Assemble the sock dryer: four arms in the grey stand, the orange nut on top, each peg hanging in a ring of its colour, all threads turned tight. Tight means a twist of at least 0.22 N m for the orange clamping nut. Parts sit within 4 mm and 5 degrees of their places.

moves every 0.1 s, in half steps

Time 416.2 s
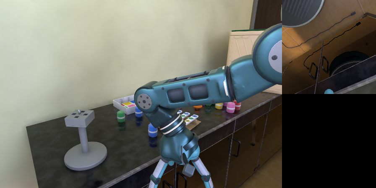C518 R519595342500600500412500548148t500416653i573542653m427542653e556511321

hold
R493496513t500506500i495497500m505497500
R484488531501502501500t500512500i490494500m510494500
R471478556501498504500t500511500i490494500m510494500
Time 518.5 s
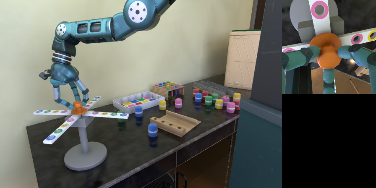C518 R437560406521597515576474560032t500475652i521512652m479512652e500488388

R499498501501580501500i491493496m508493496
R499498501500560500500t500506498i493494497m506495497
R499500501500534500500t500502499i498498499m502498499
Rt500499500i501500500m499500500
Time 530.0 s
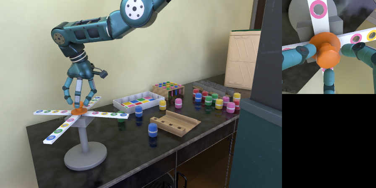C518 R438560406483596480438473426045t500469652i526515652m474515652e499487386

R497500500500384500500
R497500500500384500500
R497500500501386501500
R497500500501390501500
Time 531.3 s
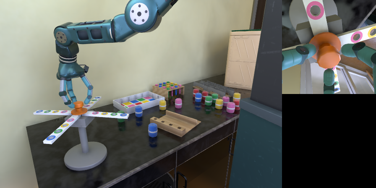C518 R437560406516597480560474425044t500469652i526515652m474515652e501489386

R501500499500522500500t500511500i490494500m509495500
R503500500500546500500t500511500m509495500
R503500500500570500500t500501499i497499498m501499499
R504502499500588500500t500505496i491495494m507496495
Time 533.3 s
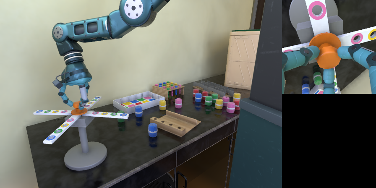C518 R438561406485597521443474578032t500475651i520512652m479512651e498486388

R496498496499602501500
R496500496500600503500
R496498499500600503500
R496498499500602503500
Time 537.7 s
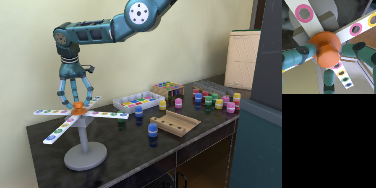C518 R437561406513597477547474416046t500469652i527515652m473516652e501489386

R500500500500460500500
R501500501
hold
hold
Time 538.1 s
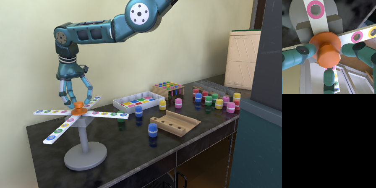C518 R437561406516597480561474425046t500469652i527515652m473516652e501490386

hold
Rt500503500i498499500m502499500
Rt500508500i493496500m506496500
Rt500512500i490494500m510494500
Rt500505500i494496500m507496500
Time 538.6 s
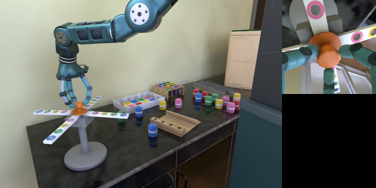C518 R437560406516597480561474425035t500474653i522513653m478513652e501490386

Rt500503498i497498498m502499499
R501502499t500508495i490494493m507496495
Rt500513493i485491491m512493492
Rm511493494
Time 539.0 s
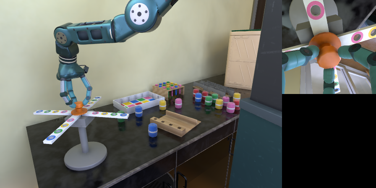C518 R437561406516597480561474425032t500474652i521512652m480512651e501490386

R500498500500502500500t500512495i486492493
R501498501500522500500t500507497i491495496m506497497
R501498501500548500500
R503498500500574500500
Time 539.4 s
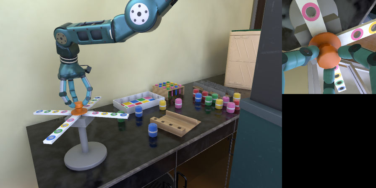C518 R437561406513597477548474416033t500474652i521512652m479512651e501489386

R504498501500592500500i492495496
R504498501500602500500i492495496
R504498499500606500500i492495496
R504498499500606500500
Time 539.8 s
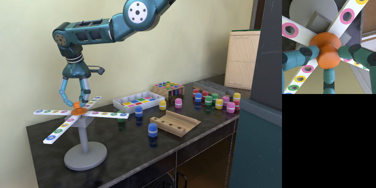C518 R438561406495597475482474405033t500474652i521512651m479512651e500488386

R504498499499606499500
R504498496497604500500
R504498496500604500500
R503498494500604500500
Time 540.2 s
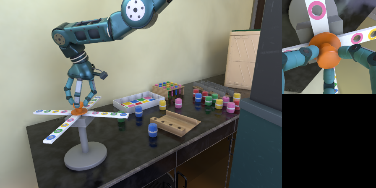C518 R438561406478596485421474444033t500474651i521512651m479512651e499487386

R501498496499604499500
R501498496497604500500
R500498494499604501500i493494497m506495498
R500498494500604500500i493494497m506495498
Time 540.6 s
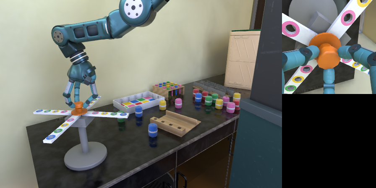C518 R438561406474596504404474513033t500474651i521512651m479512651e498485387

R499498496500606500500t500509497i491493496m508494496
R499498496499606501500t500508498i493494497m507495497
R497498497499606501500t500507498i493494497m507495497
R497498497499604501500i493494496m507494496
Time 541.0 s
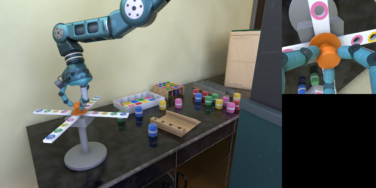C518 R438561406484597521440474576033t500475652i521512652m479512651e498486388

R496498499499604501500i492494496m507494496
R496498499499604501500i492494496m507494496
R496498499500600500500i492494496m507494497
R496498499500586500500i492494496m507494497
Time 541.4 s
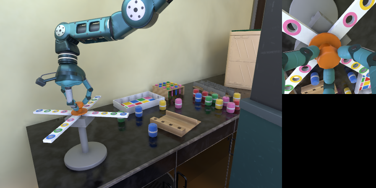C518 R438561405502597526507474596033t500475652i521512652m479512651e499487388

R499498499500566500500i492494496m507494497
R500498500500536503500t500508497i491493495m509493495
Rt500508497i489492494m512492494
R501500499500502500500t500509496i488492493m513491493
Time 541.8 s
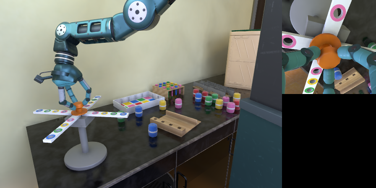C518 R437561405509597524536475590032t500476651i520512651m478513651e500488388

Ri488492493m513491493
Ri488492494m513491493
R501500499501502501500t500511495i485490492m516489491
R501502499501510501500t500516493i479487488m522486487
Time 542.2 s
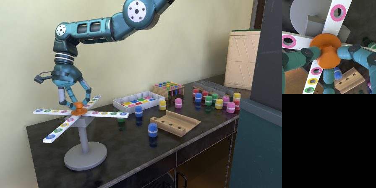C518 R437561405509597524536475590031t500477651i520512651m478512651e500488388

R501504499500518500500i478487487m523485486
R500504500500526500500t500516493m523485486
R500504500500532500500m523485486
R500504500501530499500m523485486
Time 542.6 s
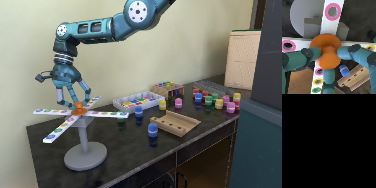C518 R437561405513597522550475583030t500477651i520511651m479512651e500488388

R501504499501524499500m523485486
R501502499500516500500
hold
hold
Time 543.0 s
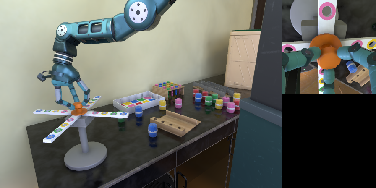C518 R437561405515597520559475577030t500477651i520511651m479512651e501488388

R501504499501512499500
R501504499501526499500
R500502500501540499500
R500504500500546500500
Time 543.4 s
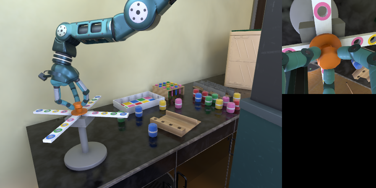C518 R437561405518597518569475567030t500477651i520512651m479512651e501488387

R501504501500544500500i477488487m524486486
R504502501500536500500i477488487m525485485
R504504499501522499500t500514494i476488487
R504504499i476489487
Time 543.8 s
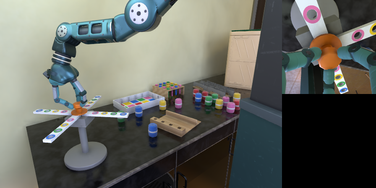C518 R437561406521597513583475550030t500478650i520512651m478513651e501489387

Ri476489487
Ri476489487
Rt500511495i482492491m520489489
Rt500504499i493497498m507496498
Rt500499500i501500500m499500500
Rt500499500
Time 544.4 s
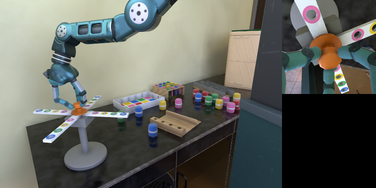C518 R437561405522597513583475549032t500477651i521512651m477513652e501489387

Rt500498500i501500500m499501500
R503504500500502500500t500498500i501500500m498501500
Rt500496500i502501500m497502500
R501500501m498501500
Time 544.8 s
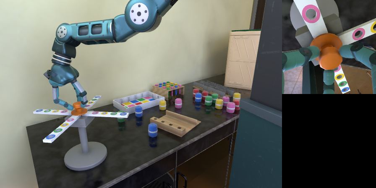C518 R437561405522597513584475548038t500474651i524514652m475514652e501489387

Ri502501499
Rt500498500i501501500
R500496500t500497501i502501501m499501501
R500478500t500497501i502501501m498501500
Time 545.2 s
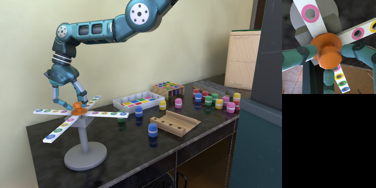C518 R437561405522597513584475548043t500470651i526515652m474515652e501489387

R501460501i502501501m498501501
R506448508500498500500t500498501
R513444518499494499500t500501501i498499501m502499501
R530442543496484499500t500504501i496498500m504497500
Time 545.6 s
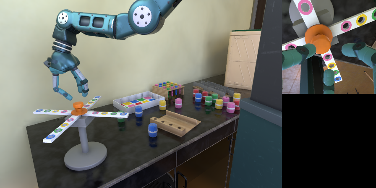C518 R439550408522597513582475551044t500469653i526515653m473515653e503491387

R548442571494474500500t500505500i496497500m505497500
R564448592496462504500t500503499i496498499m504497499
R570452601499456510500t500509497i489493496m512493496
R574456602513456524500t500501500i499500500m501500500
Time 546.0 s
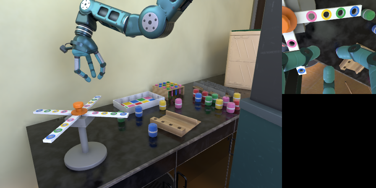C518 R452539427511598517566480572026t500477651i518510651m482510651e511494396

R575456598530458538500
R574462591549456539500
R569464586563456533500
R562468577571452516500
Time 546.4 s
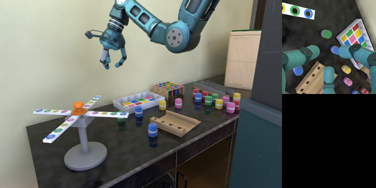C518 R467530447477584549548466581034t500474652i522513652m478513652e530506394

R552472570575450500500
R544476564573448485500
R539478557570450473500
R538480553564450462500
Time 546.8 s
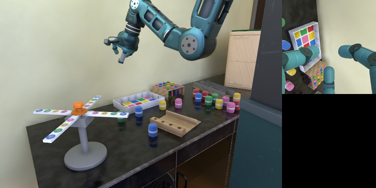C518 R477524460462556574511424564034t500474652i522513652m478513652e540511388

R536480549561450454500
R535480547556452445500
R532480548548454438500
R531480549540456433500
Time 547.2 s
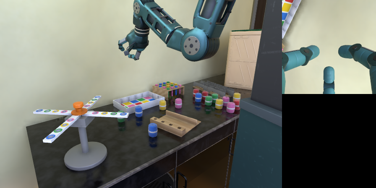C518 R484520470456545578459413527034t500474652i522513652m478513653e542511388

R531480549534458427500
R531478549525460422500
R532474550517464419500
R535474556506468416500
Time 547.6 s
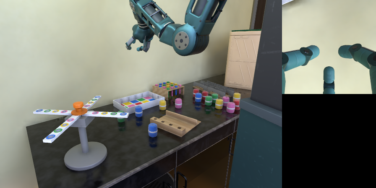C518 R491515480463557573415447498034t500474652i522513652m478513653e537508394

R538472562497472414500
R541468570486476414500
R545466577479480416500
R554460588475476420500
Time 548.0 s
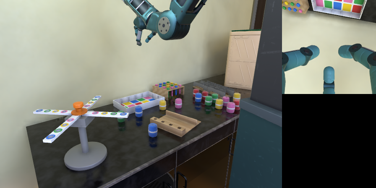C518 R502509495493580559402504483034t500474652i522513652m478513653e526496410

R561458595475470425500
R568456599485456435500
R570458601495442442500
R570458598502436446500
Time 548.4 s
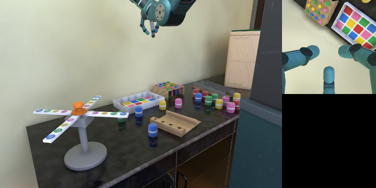C518 R517500516514584552425543450034t500474652i522513652m478513653e525485424

R568458599503436450500
R567458598502444455500
R564460595502452460500
R549470578502464469500
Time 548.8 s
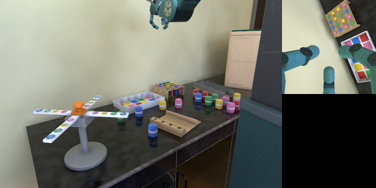C518 R532491536520580557465560429034t500474652i522513652m478513653e534481432

R536478557502476480500
R519488529503488491500
hold
hold
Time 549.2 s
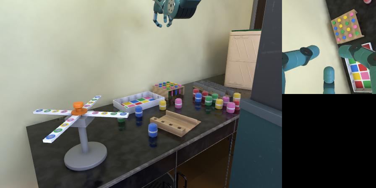C518 R535489541521578559474563427034t500474652i522513652m478513653e538478435

hold
hold
hold
B498500497
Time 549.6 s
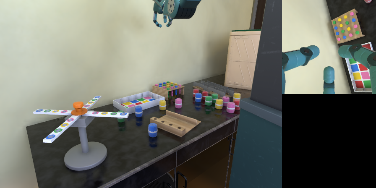C518 R535489541521578560474563427034t500474652i522513652m478513653e538479435

B494500490
B486500478
B479501466
R506496494500500500500 B472501455
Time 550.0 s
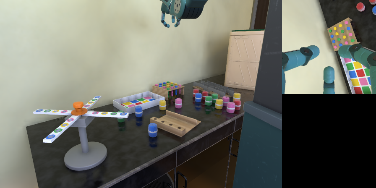C518 R551490537525578558469563429034t500474652i522513652m478513653e544479432

R508494494 B466502446
B460502439
R503498497 B455503431
R500498497 B453503426
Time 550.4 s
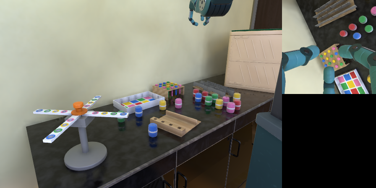C518 R590489519535578552456563436034t500474652i522513652m478513653e562478418

B451504421
B449504420
B449504420
B450504422
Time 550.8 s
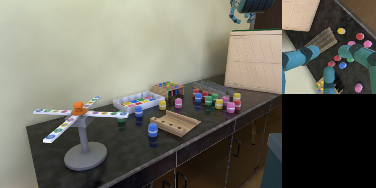C518 R634489487547578542442563448034t500474652i522513652m478513653e583478396

B452504425
B455503431
B460503438
B465502445
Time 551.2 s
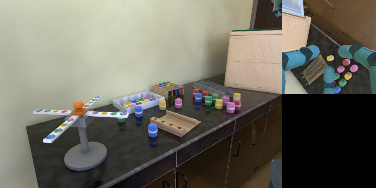C518 R663489452554578532433563461034t500474652i522513652m478513653e595479373

R499502504 B470502453
B477501464
R499502504 B484501475
R497502506 B492501487
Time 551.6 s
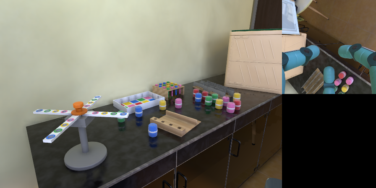C518 R674489434557578527429563468034t500474652i522513652m478513653e600479359

R497504509 B500501495
B510501498
B520501497
B531500495
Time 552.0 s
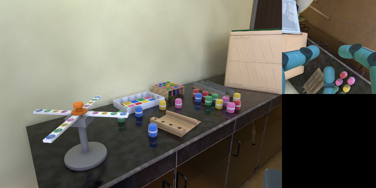C518 R675488439557578527430563467034t500474652i522513652m478513653e601478362

B541500494
B550500494
R503504506 B557500496
B562500496
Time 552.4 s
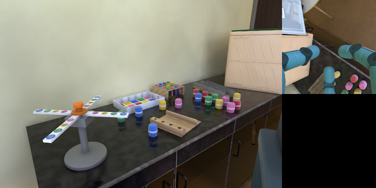C518 R687489458557578527429563467034t500474652i522513652m478513653e611478379

B566500497
B569499497
B570499497
B569499498
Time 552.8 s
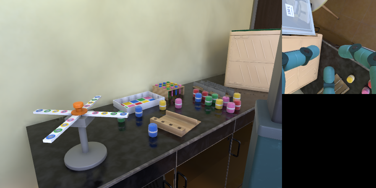C518 R702489483557578526429563468034t500474652i522513652m478513653e626478404

B566499500
B562499500
B556500500
B548500501
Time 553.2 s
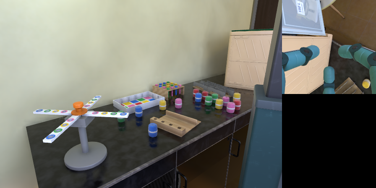C518 R715489505557578526429563468034t500474652i522513652m478513653e639478427

B540500500
B531500500
B520500500
B509500501
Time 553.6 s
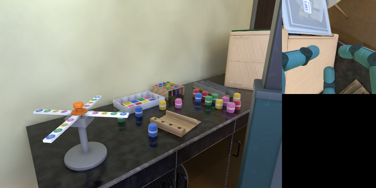C518 R721490515557578526429563468034t500474652i522513652m478513653e646478439

B502500504
B501500513
B503500525
B504500536
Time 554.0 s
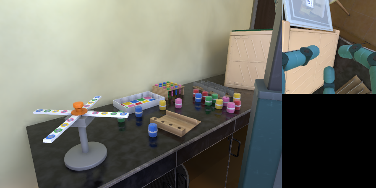C518 R714488519556578529431563465034t500474652i522513652m478513653e644478441

R499506510 B505500544
B507500552
B508500560
R497496497 B508500567
